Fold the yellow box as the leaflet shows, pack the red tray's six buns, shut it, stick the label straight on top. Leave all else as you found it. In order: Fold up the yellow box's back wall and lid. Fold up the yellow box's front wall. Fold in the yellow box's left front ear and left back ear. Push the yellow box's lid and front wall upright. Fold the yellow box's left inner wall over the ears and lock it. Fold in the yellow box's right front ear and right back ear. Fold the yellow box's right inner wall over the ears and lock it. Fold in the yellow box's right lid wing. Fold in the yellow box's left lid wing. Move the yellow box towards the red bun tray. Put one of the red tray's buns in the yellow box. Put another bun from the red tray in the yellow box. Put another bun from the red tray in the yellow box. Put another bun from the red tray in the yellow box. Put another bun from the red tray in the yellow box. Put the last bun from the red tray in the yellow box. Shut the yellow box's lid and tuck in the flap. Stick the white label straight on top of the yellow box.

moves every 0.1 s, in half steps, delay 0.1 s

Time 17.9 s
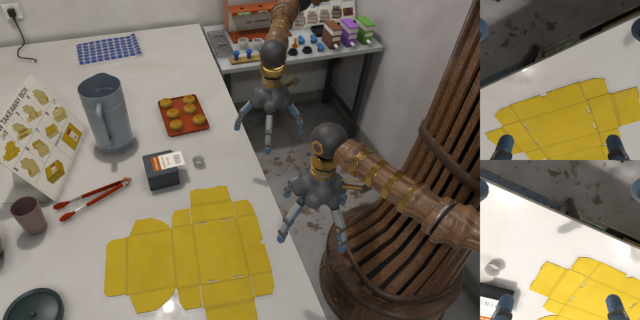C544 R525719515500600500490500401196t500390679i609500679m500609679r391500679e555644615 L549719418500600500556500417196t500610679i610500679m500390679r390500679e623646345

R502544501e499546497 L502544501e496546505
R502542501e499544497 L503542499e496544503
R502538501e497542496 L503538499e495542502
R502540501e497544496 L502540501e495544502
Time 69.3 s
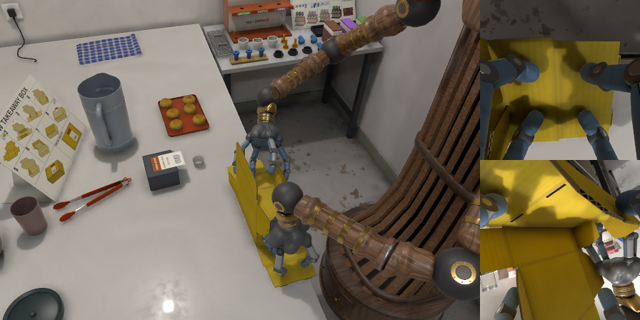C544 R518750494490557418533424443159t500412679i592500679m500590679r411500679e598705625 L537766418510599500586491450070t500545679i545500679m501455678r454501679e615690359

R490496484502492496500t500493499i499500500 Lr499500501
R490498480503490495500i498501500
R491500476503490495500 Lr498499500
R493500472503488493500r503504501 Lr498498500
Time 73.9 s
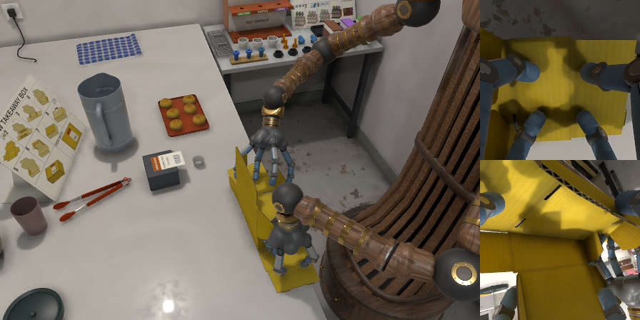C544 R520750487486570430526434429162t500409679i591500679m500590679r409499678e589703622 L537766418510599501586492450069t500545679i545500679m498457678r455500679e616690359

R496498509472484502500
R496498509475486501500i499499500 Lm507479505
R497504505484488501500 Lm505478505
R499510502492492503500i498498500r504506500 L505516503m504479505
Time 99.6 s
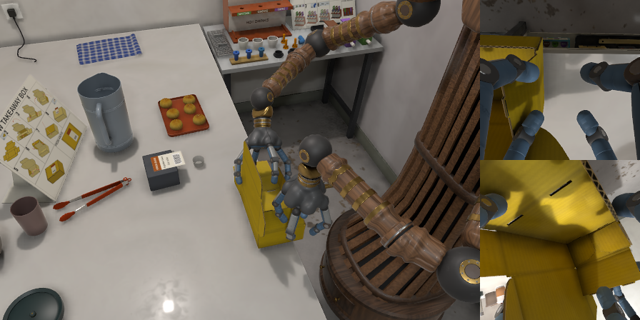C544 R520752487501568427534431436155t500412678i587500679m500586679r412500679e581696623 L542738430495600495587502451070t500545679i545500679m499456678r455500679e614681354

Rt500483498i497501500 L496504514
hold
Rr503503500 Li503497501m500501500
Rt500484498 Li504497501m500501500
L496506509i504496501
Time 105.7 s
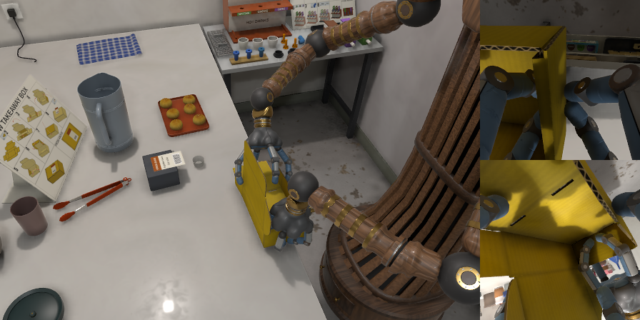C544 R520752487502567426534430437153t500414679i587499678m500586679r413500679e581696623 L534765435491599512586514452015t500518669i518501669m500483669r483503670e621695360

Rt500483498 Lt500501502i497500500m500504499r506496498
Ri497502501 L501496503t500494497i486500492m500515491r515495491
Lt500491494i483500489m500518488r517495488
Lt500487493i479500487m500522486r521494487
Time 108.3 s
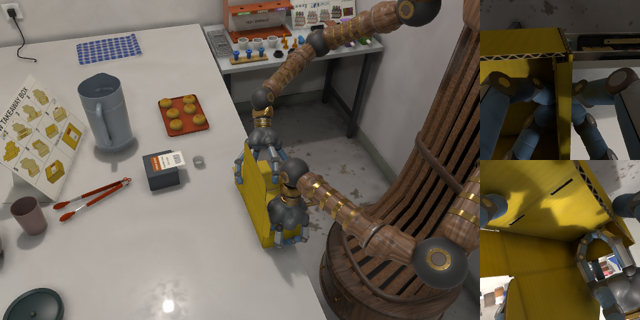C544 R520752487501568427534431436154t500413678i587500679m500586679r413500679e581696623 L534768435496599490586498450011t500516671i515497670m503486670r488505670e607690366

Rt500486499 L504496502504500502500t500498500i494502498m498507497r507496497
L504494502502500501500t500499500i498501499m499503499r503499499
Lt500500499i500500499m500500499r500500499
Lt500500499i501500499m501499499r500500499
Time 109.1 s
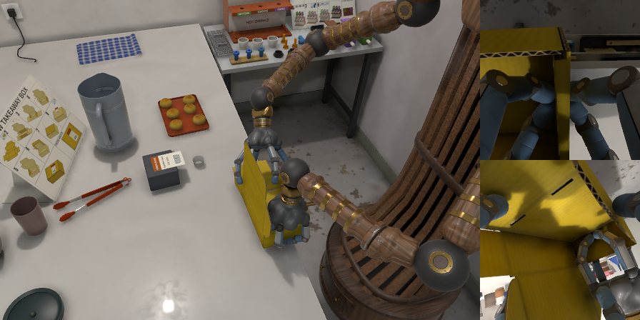C544 R520752488501568427534431436154t500413679i587500679m500586679r413500679e581695623 L534767436496600492587499450017t500519671i518497670m503483670r485506670e608691365

Lt500528507i523502507m498478506r469495507
Lt500518506i517502506m498482506r479496506
Lt500507503i509501503m499489504
Li506501503m499494502
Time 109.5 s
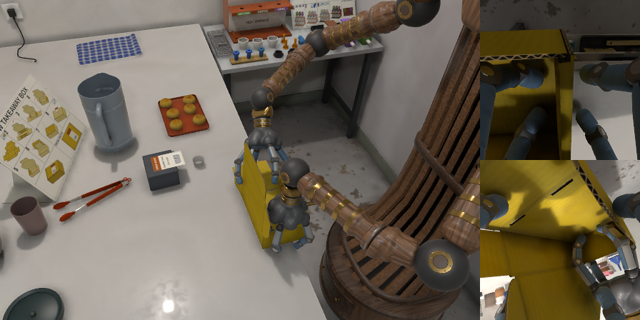C544 R520752487501568427534431436154t500413679i587501679m500586679r413500679e581696623 L534767436496600492587499450064t500545678i538499676m501461677r457500678e608691365

Rt500487498i498501500 Li507501503
Li508501503
Li508501503
Li509501503
Ri498501501 Li510501503
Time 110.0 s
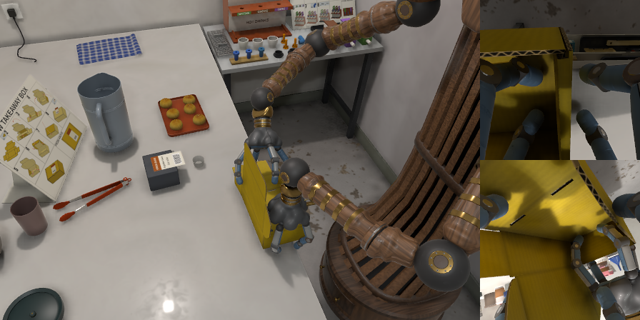C544 R520752487501568427534431436154t500413678i587500679m500586679r413500679e581696623 L534766436496600492587499450067t500544679i540500677m500457678r456500678e608691365

Rt500487499 L502498501i510501503
L502470501502500501500i511501504m500499501
Ri498500500 L501438503504500502500
L501422503504500502500i498500499e489472486
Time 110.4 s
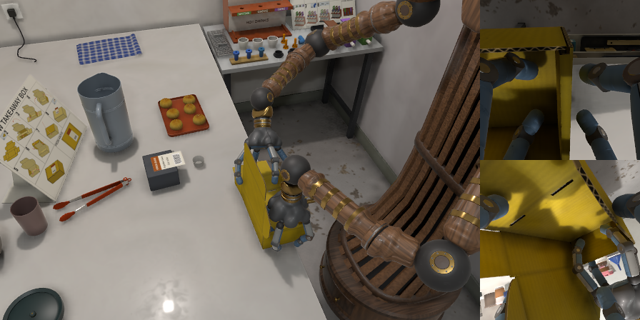C544 R520752487501568427534431436153t500414679i587501679m500586679r413500679e581696623 L534762436496600493587500450068t500544679i549501681m500457679r456500678e608690365

L504426497i494499498e486468487
L507444475493500497500
L512466455485500495500
L510496465488500497500
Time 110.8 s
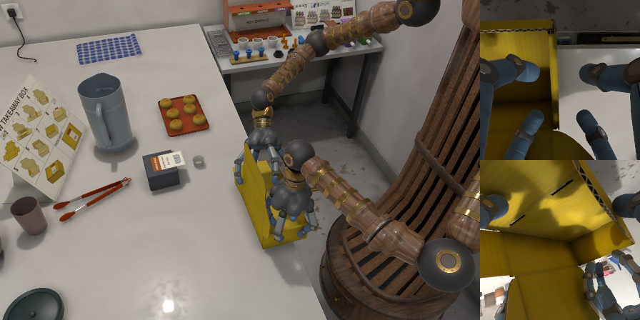C544 R520752487501568427534431436153t500414679i587500679m500586679r413500679e581696623 L535748433496600491587499450068t500544679i545500679m500456679r456500678e607684361

L504520486
L501528498
L501530498
Ri500499500 L502530496i505501503
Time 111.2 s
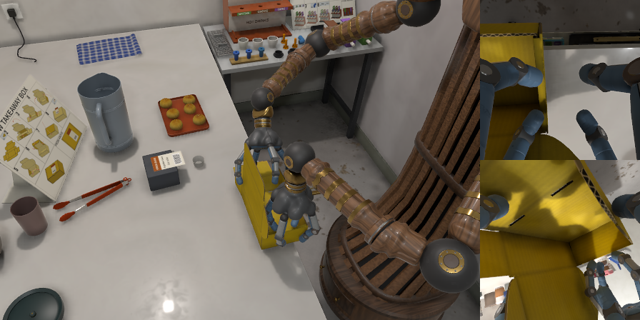C544 R520752487501568426534430437153t500414679i586501679m500586679r412500679e581696623 L536749430497599489587497450068t500544679i539500676m499456679r456500678e607683360

Ri501499500 L503524495i507500504
L503502495i508500506m502499501
L501480503497500501500t500498500i507500505m502501501r502500501e487486500
Rt500485498 L492480540512500503500i503501502m501503499r503500500
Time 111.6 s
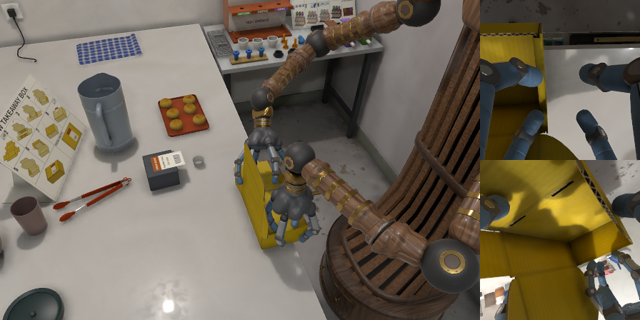C544 R520752487501568426534430436152t500415679i587500679m500586679r412500679e581696623 L536748429497599489587497450068t500544679i542500678m500456679r456500678e607683360

L481490577525500507500t500493498i491500496m500511496r510500497
Rt500485498 L478500594533500509500t500487495i480500492m500519493r519500493
L479510592533502509500t500499500i498500500m500501500r501500500e509542528
Rt500485498 L483538574523502507500t500497499i494500499m500504499r505500499e503538530
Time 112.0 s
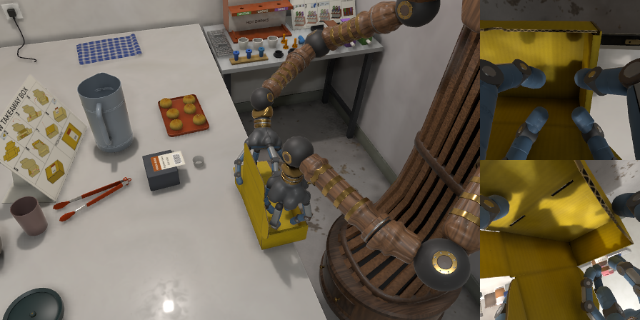C544 R520752487501568427534431436153t500414679i587500679m500586679r412500679e581696623 L532747446493599508586511451046t500534676i532500675m500469675r469500675e607688364

L487568551511500505500t500507503i509500504m500490504r490500504e503538532
L494584526m500494503
Rt500484498 L499580506t500504502
L501560498
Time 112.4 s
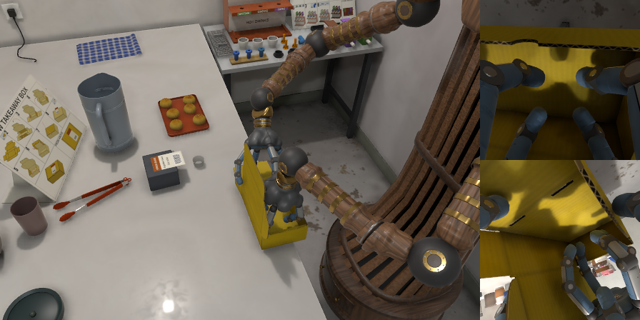C544 R520752487501568426534430437153t500414679i587500679m500586679r412500679e581696623 L529762456490598515586516451058t500539678i538500678m500462678r462500678e608696370

L502538496
L501526498
Lt500506503
Lt500507504
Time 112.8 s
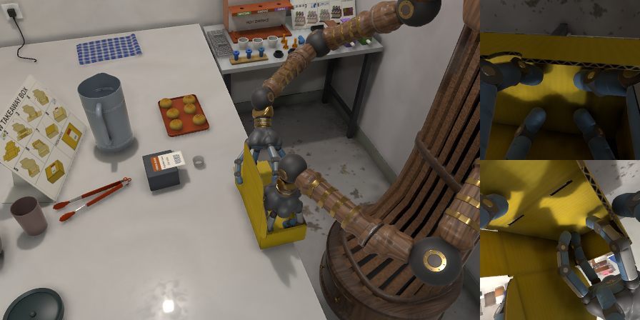C544 R520752487501568426534430437154t500413679i587500679m500586679r412499679e581696623 L529766456491599514586515451055t500535676i540500678m500461679r460499678e609698372

Rr502501501 Lt500509505
Rt500483498i502500500m500503500r499502501 Lt500510505r499502501
R503504499t500482498 L498522499504500502500t500511506r499502502
R501496498t500481497i503500500m500504500r498502500 L498524499504500500500t500512506r499503502
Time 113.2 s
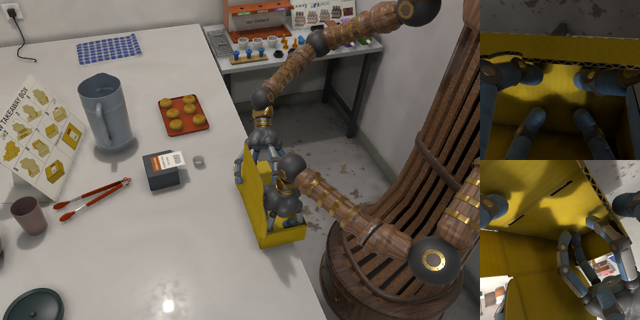C544 R520752487501568426534431437155t500413679i588500679m500588679r411499679e581696623 L529766456491599514586514451055t500535676i540500678m500461679r460499678e609698372

R501492498t500480497i504500500m500504500r497501500 L498524499t500513506
R497488505t500481496r496501500 L500526500504500500500t500514506
R488482539499502497500t500486497 Lt500515506
R482480571502504496500t500492498i500501500r499500500e518472537 Lt500515506r498503502
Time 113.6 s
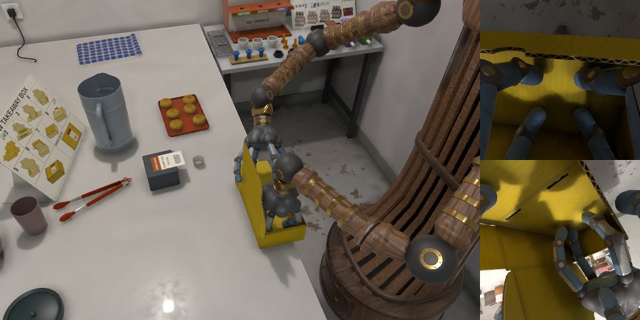C544 R520749488502567426533429437175t500397677i592500679m500592679r408501679e581696623 L528766456494599514587513452056t500536677i540500678m500461679r461499678e607698373

R491482566511512492500t500504501i500501500 Lt500516506
R505484542518518484500t500514503i499500500m500499500 Lt500517506r497503502
R510488529523520480500t500515503i496500500m500496500r502499500
R509488528525522481500t500517502i487500501m500486501r512499501 L504528497t500518506
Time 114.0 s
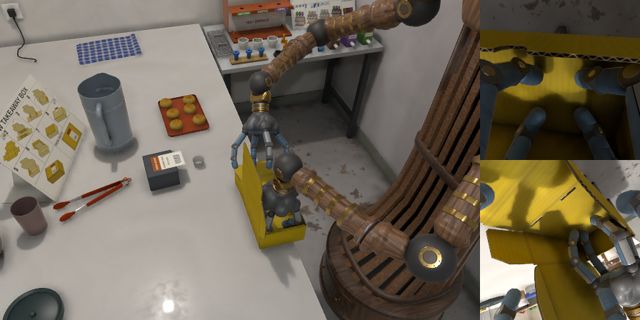C544 R518746502500574432520434428171t500401678i592500679m500592679r408501679e582688630 L528766456494599514587512452056t500537678i540500678m500461679r461500679e607697373

R508488530524522482500t500505500i499500500m500499500r502500499
R509488528524522482500t500502500m500502500 Lt500519506
R508490526523522484500t500499500r496500499 Lt500520506r496502502
R508490521521524488500i501500500m500501500r499500500
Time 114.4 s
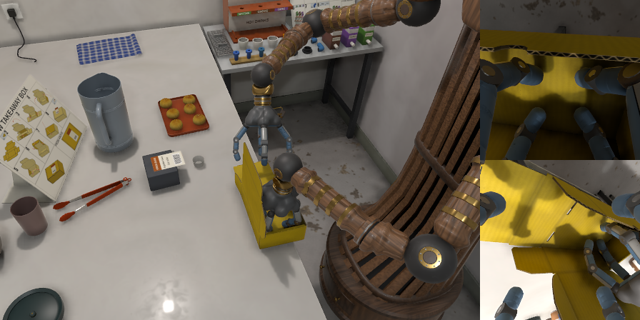C544 R520744509500585447498447415159t500410679i588500679m500588679r411500679e577679633 L528766456494599514587512452057t500537678i540500678m500461679r461501679e607697373

R507492512520528496500t500502500i497500500m500497500r504500500
R506494505519530502500t500506500i490500500m500490500r510500500 Lt500520506
R508496502515532505500t500502500i500499500m500500499r501500500
R506498501515532505500t500506500i495500500m500495500r505500500 Lr495501502
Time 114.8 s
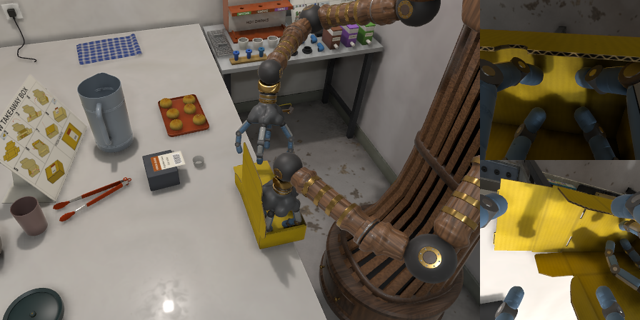C544 R521742513492591460477459412151t500413679i584500679m500584679r416500679e574675633 L528766456494599514587512452057t500537678i540500678m500461679r461501679e607697373

R506502496514534507500t500501500i503500500m500503500r497500500
R505506489511534510500i500500499m500499500r501500500 Lr495500502
R504508486508534511500i498500500m500498500r502500500e488526474
R502508486508534511500t500502500i498500500m500498500r502500500 Lr494499501
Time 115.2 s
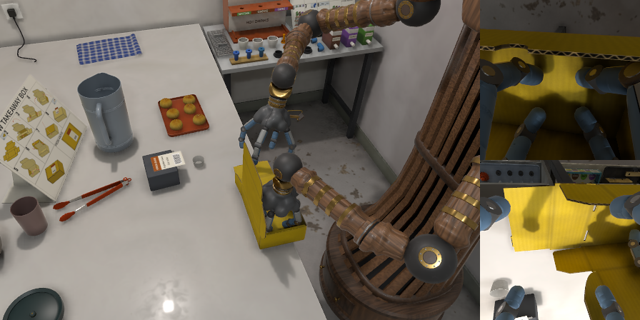C544 R521743512477593472457465417149t500415679i585500679m500584679r416500679e573678630 L528766456494599514587512452058t500538678i540500678m500461679r461501679e607697373

R496506485506528510500t500503500i496500500m500496500r504500500
R489506486504522511500t500509500i489500500m500489500r511500500
R481506489504520511500t500501500i499500500m500499500r501500500
R473506492505518509500t500506500i491500500m500490500r510500500
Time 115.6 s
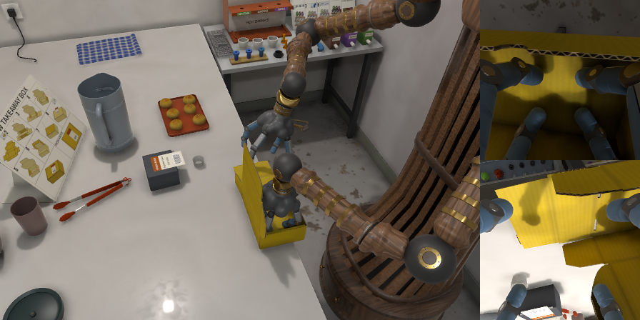C544 R519745510465592482443464426137t500421679i578500679m500577679r423500679e570684623 L528766456494599514587512452057t500537678i540500678m500461679r460501678e607697373

R464504492505514509500t500512499i483500499m500483499r517500499
R460504492504510511500t500512499i484500499m500484499r517500499 Lr495499502
R459504489505506509500t500498500i505500500m499507500r494500500
R459502485504504506500t500497500i507500500m499510500r492500500 Lt500521505
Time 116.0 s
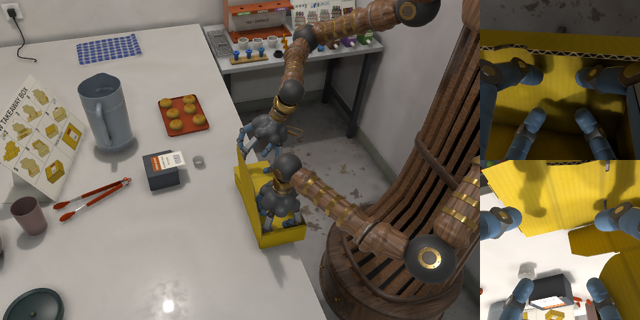C544 R511746508458590488438462431111t500431678i563500678m501562678r437500678e567687618 L528766456494599514587512451057t500537678i540500678m500461679r460501678e607697373

R459502483502502505500t500494500i511500500m499517500r488500500e475492477
R463502485502500505500t500498500m499513500r495500500
R477500492m499512500 Lt500520506r495497503
Lt500506503i497500499m500503499r501497500
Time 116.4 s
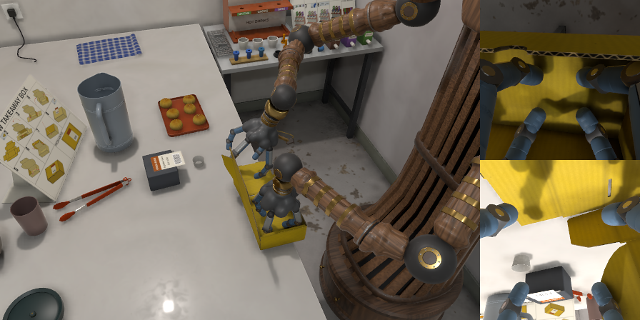C544 R502747505455589490439461431132t500425679i575500679m500577679r425500679e562686612 L528766456493599514587513452059t500539677i540500678m500461679r459502678e607697373

Lt500499501i493500498m500508497r507498498
Lt500495499i488500496m500512495r512498496
Rm500502500
Rm501500500 Li495500498m500504498r506501499
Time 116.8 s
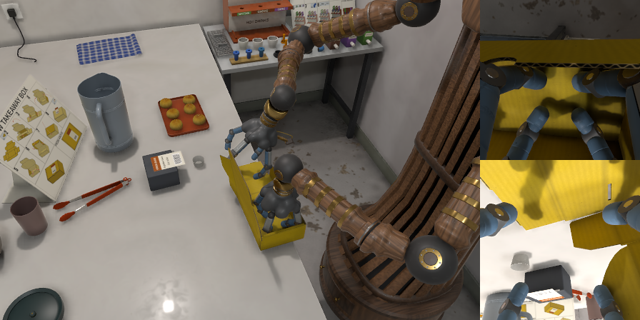C544 R502747505454588490439461431137t500424679i575500678m499581679r425500679e562686612 L528767455493599514587513452042t500531674i532500676m500469676r467499675e607698373

Rm501499500 Lt500505504i501501501m500498502r499501502
Rm501498500 Lt500507505i505501502m500495503r496501503
Rm501497500 Lt500508505i507501502m500494502r494501503
Rm501497500 Lt500509505i507501502m500495501r493501503
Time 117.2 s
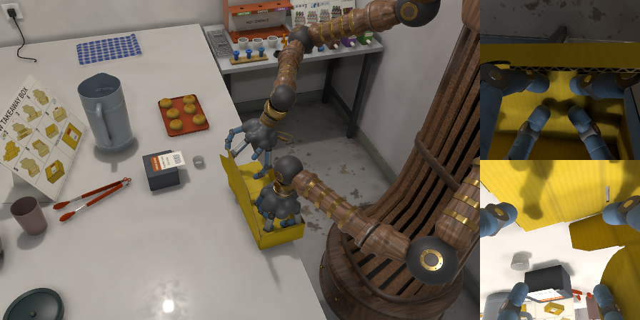C544 R502746505454588490439461431136t500424679i575500678m500580679r425500679e562686612 L528767455494599515587513452040t500528673i530499676m500468677r471499675e608698373

Rm501497500 Lt500510505m500495501r492501503
Li505500502
Rm500498500 Li505500502r491501504
Lm500498501
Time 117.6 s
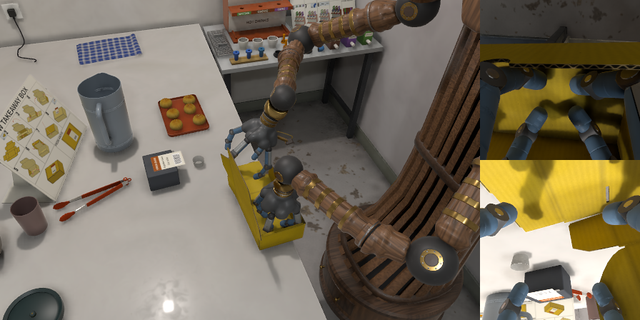C544 R502746505454588490439461431132t500424679i575500678m501576679r425500679e562686612 L528767456494599515587513452046t500529673i534500677m500463678r470499674e608698373

hold
Lt500510506r491501504
hold
R496500498 L502516501504500502500i503501500m500499500
R492500494t500501500i499500500m499499500r501500500 L502514501504500497500r491501504
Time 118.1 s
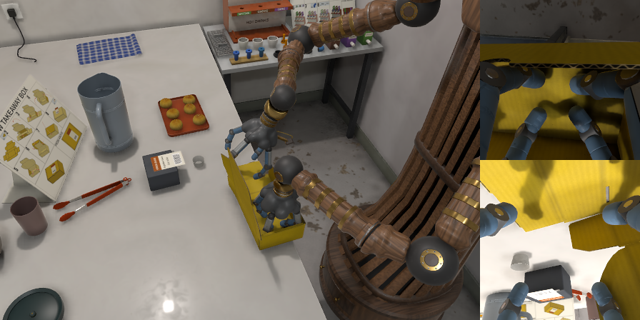C544 R502746505454588490439461431131t500424679i575500678m501575679r425500679e562686612 L528767456494599515587513452047t500529673i536499678m500462678r470499675e608698373

R500498500502496496500t500502500i497500500m499497500r503500500 L502514501504500495500
R517496515504488491500t500507500i490500500m499491500r510500500
R528494524506482487500t500514499i479500498m500480498r521500498
R531494523505480485500t500524496i467500494m500467494r533500494 Lt500510504
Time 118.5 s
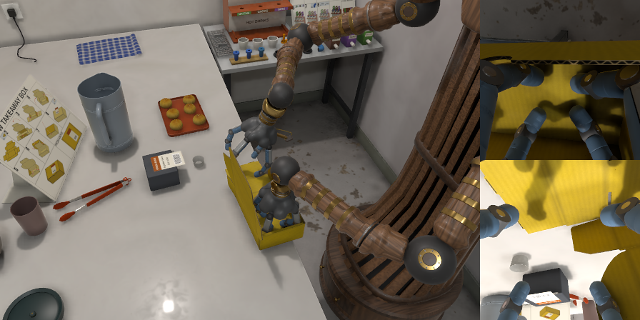C544 R503746507459590490442465426122t500429679i570500678m500570679r430500679e561684613 L528767456496599517587511452049t500529674i538500678m500461678r470500675e607698373

R521498517505482485500t500518497i477500496m500477496r523500496
R506504510508484484500t500498501i506500502m500506502r494500502
R498508504509484480500t500488503i519500504m500519504r481500504
R495510502509486480500t500492503i514500504m500514504r487500504
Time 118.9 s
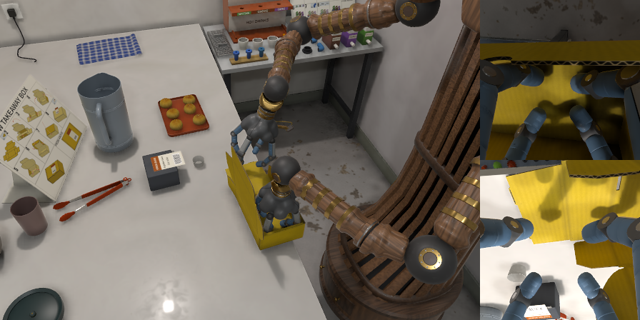C544 R507747510471595490449476417089t500443677i551500677m500551677r448500677e560679617 L528767456496599517587512452049t500530674i539500678m500461678r470500675e607698373

R496510500509486482500t500498501i506500501m500506501r495500501
R496510500507486481500i500500501m500499500r501500500
R498518499507490481500t500502499i497500499m500497499r503500499e473486474
R500526500507496481500t500505499i492500499m500492499r508500499e476494471
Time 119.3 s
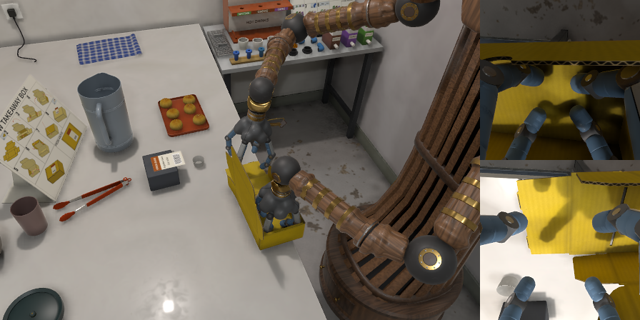C544 R506749511487599493456488411104t500438679i562500679m500561679r439500679e555674613 L528767456496599517587512452049t500530674i539500678m500461678r470500675e607698373

R501530498507500481500t500501500i498500500m500499500r502500500e480502466
R500534500507502481500t500508499i489500498m500489498r511500498
R501538498507500481500t500502500i499500500m500499500r501500500
R501544498506500483500t500504499i494500499m500495499r505500499
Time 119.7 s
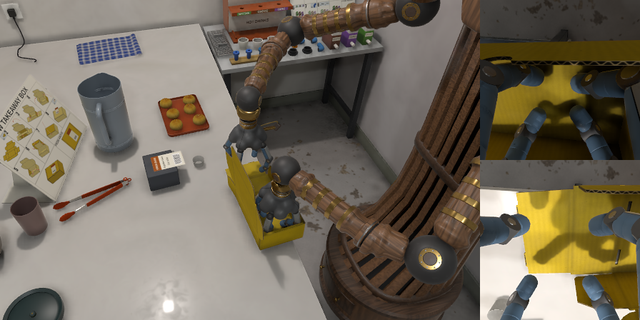C544 R506757511501600499455499411091t500443678i554500678m500554678r446500678e551674606 L528767456496599517587512452049t500530674i539500678m500461678r470500675e608698373

R503548499503500488500t500499501i504500501m500504501r496500501
R502550501r496500501
R510538502500502500500 L509516500502504501500
R524520505500506500500e506510505 L515516501502510501500
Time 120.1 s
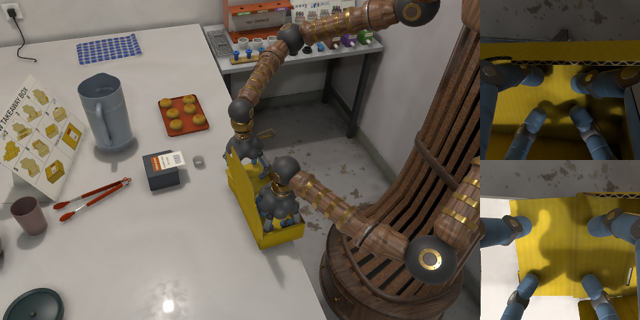C544 R506766511508600501455504411092t500444679i556500678m500555678r447500677e550678601 L528767456496599517587512452049t500530674i539500678m500461678r470500675e608698373

R534518507502510496500r495500503 L519516502503512499500e505502494
R533516509500510496500m499502502r494500503 L516516503503512499500
R530516507501508494500m499503502r493499503 L513516502
R523516507501506494500r492499504 Lt500508504i499501500m500503500r493499504
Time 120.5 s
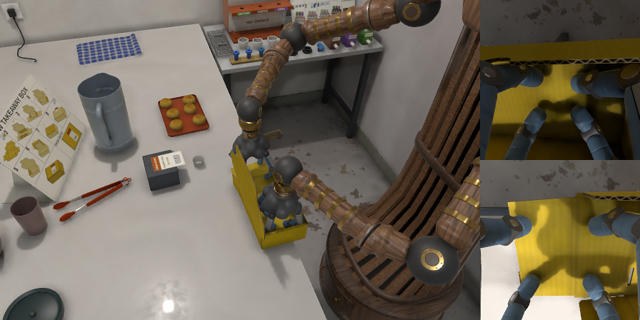C544 R512766513506600500450503414093t500443679i556500678m501556678r447501677e552680605 L531767456497599517583512445050t500530674i538499678m500461678r469501675e608697372

R515516505r492498504 L504502500t500504503i493501498m500509498r499499502
Rm500502502r492497504 L502482501t500498501i484501495m500517495r506499499
Rm500502502r491496504 L493478501501498503500t500491497i478500490m500522490r515499493
R508518502 L479490501497492507500t500491496i484500493m500515493r514500494
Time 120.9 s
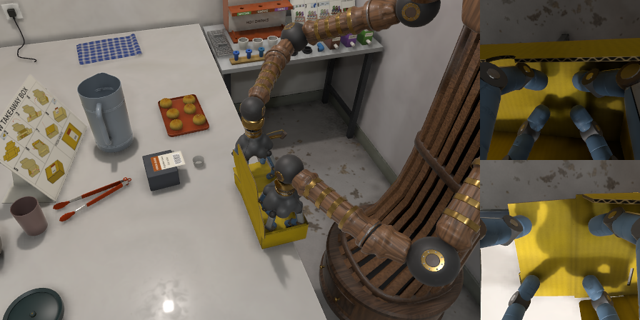C544 R514766513505600500448503414093t500443679i556500678m500556679r446502678e554680606 L531765456497598517583512445040t500532676i529500675m500472676r471500676e608697372

Rr490496504 L481506502495490506500t500496498i494500497m500505497r506500497
Rr490496504 L491514500t500506503i508500505m500491505r492500504
Rm501503501r490495503 L498518499t500513505i518500508m500481508r483500507
Rr489495503 L501522498t500513505i519500507m500480507r482500507
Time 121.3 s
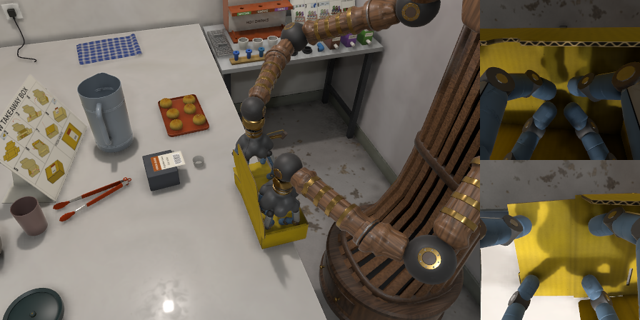C544 R514766513505600500448502414093t500443679i556500678m499556679r445502678e554680606 L528766456493599515585513449030t500528675i522500673m500478673r477500673e607697373

R505502504m502504501r489494503 L503520499t500511504i514500504m500486504
R504476506496502494500r489494503 Lt500513506i507500502r490500504
R497466512489502499500m501501500r491495502 L500518500t500516507r488501505
R492474516483500508500m500498499r503501499 Lt500518508r487501506
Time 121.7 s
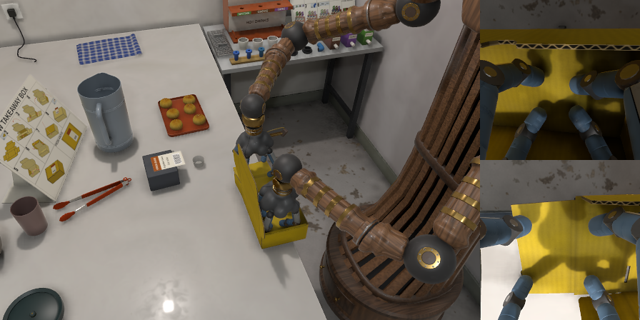C544 R514763514506600498448501415096t500444679i556500678m500559680r436497681e554680607 L528767456494599514585513449048t500529674i538500678m500462678r470500675e607697373

R491488518478500514500r507503498 Lt500519509r485500506
R493492519475502515500r508504498 Lt500521509r484500506
R491494520475502515500 Lt500522509r483500506
R491494520477500516500e562518547 Lt500524508r483499505
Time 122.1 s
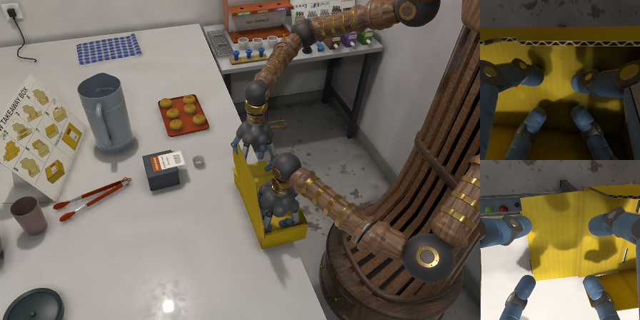C544 R512760517496598481448482416094t500444679i556500678m500557679r442499679e565683619 L527767456494599513585512449050t500531675i539500679m500461678r467501677e606697374

R494496513483500512500e545512532 Lt500525508r483499505
Lt500526508r483498505
Lt500526508r484498505
R499498497500500500500 Lt500526508r484497505
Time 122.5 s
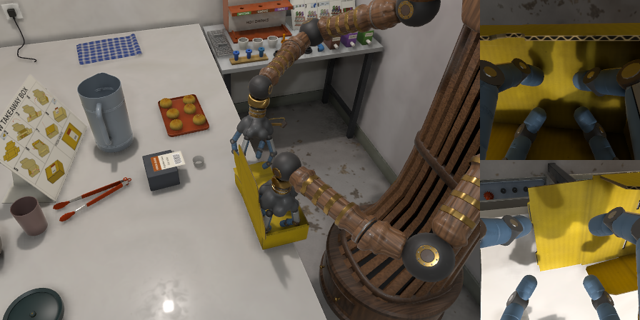C544 R510760519490595471450470419094t500444679i556500678m500557679r443500679e574685626 L527766456494599513585512449053t500534677i539500679m500461678r462502678e606697374

R501498498 Lt500526507r485497505
Lt500526507
Lt500526507r486496505
hold
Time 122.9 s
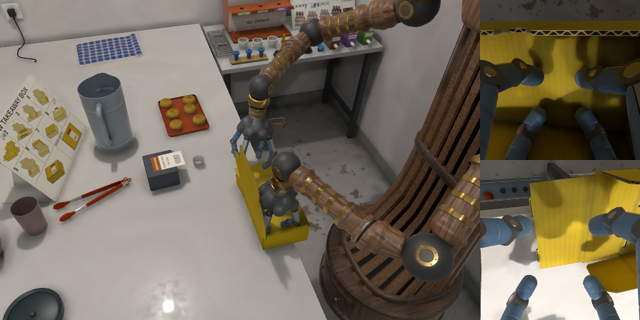C544 R510759519490595471450470419094t500444679i556500678m500557679r443500679e574685626 L527766456494599512585512449056t500537678i539500679m500461678r460502679e605697374

Lr488495505
hold
Lt500521506r490495504
hold
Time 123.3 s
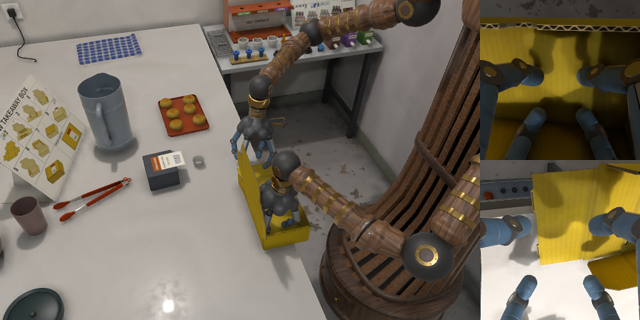C544 R510759519490595471450470419094t500444679i556500678m500557679r443500679e574685626 L527766456494599512585511449059t500540678i539500679m500461678r458501680e605696374

R485504495498498495500 L507530499510500502500t500520506r491495503
R460508490496492485500 L508528497515500505500t500519506r492494503e535520488
R444510487494490480500 L506528496517502506500t500519506
R441510485494490480500 L506528496517502506500t500519506r493495503
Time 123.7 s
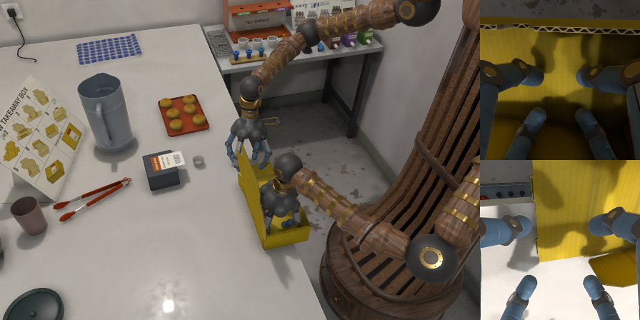C544 R505761518498595469451472418094t500444679i557500679m500557679r443500679e570685623 L528765456492598516585515450058t500538678i539500679m500461678r458500680e607697372

R462510473493490486500 L505528498514500507500t500518506
R493508450495490496500 Lr494495502
R514504451497494501500
R520500476e500504496 Lt500518506r495496502
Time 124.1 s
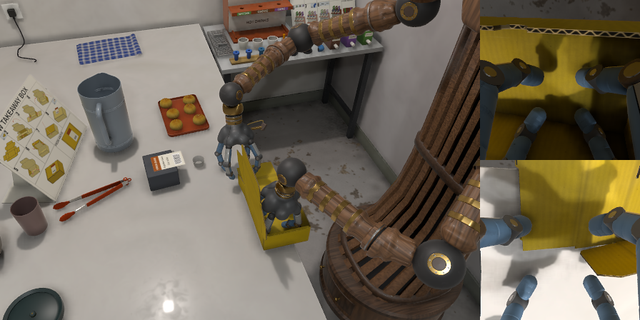C544 R499763510509593466455473415094t500443679i557500679m500557679r443500679e561684613 L528765455490597520585519451057t500538678i539500679m500461678r458498680e611698370

R530500501e513502515 Lr496498501
R544500514t500499500e527506528
R555500510502500501500e527508526 Lt500518505r497498501
R556498498504500502500e519506516 Lt500517505r498499501
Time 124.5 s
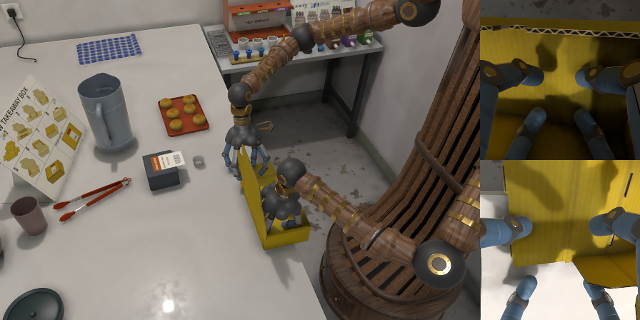C544 R507763511508594466455473415095t500444679i557500679m500558679r443500679e564685616 L528765455491597520585518451057t500537678i539500679m500461678r458498680e611698370

R555498482506500501500t500499500e505502503
R552496469509500500500m501498499 Lt500517506r498500501
R534494498510504502500 Lt500516506r499500501
R513494553507514503500
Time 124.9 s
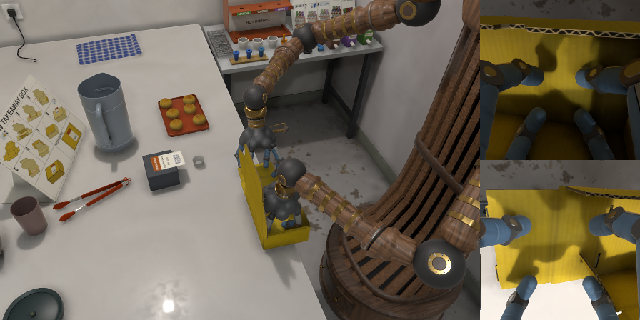C544 R519762507507595470454477414095t500443679i557500679m499557679r443500679e566686618 L528765455490597520585519451057t500538678i539500679m500461678r459498680e611698370

R514496582503516499500m502498500 Lr500501500
R534498578501512498500m501499500 Lt500516506r500502500
R550502553503516495500e552500544 L501528503505502503500r501502500
R553502527503526493500m500501500
